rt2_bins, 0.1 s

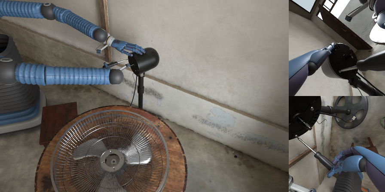R 858 -476 821, -20 98 1, 4 2 -100, 22, tips 16 24 145, 23 61 142, 6 61 142, -10 45 133. L 1018 -434 818, 48 -27 -83, -64 55 -54, 29, tips 62 -120 84, 26 -160 111, 5 -169 119, -15 -159 115. Camera 765 -1476 1616, 23 65 -73, 96 -29 5

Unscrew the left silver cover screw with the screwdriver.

0 128 128 128 128 127 127 240 128 128 128 128 128 128 128 128 128 128 128 128 128 128 128 128 128 128 224 128 128 128 128 128 128 128 128 128 128 128 128
